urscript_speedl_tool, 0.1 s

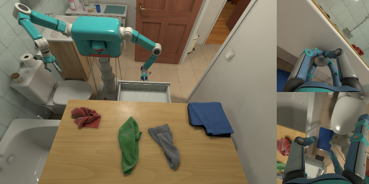R -657 824 778, -1 99 -17, 52 15 84, 45, tips 0 -29 123, 96 0 109, 0 29 124, -95 0 110. L 111 1130 883, -2 5 -100, -1 -100 -5, 10, tips 0 7 119, 7 0 119, 0 -16 120, -11 0 119. Base. Camera 1881, 4 82 57, 100 -4 0

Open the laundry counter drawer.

speedl(in_tool([0.000, 0.000, 0.000, 0.00, 0.00, 0.00]), a=5) # right
rq_move(164) # right
set_thumb([0.000, 0.000, 0.000]) # right
set_index([0.000, 0.000, 0.000]) # right
set_middle([0.000, 0.000, 0.000]) # right
set_ring([0.000, 0.000, 0.000]) # right
speedl(in_tool([0.000, -0.001, -0.023, 0.00, 0.00, 0.00]), a=5) # left
rq_move(255) # left
set_thumb([0.000, 0.000, 0.000]) # left
set_index([0.000, 0.000, 0.000]) # left
set_middle([0.000, 0.000, 0.000]) # left
set_ring([0.000, 0.000, 0.000]) # left
set_base([0.000, 0.000, 0.00])
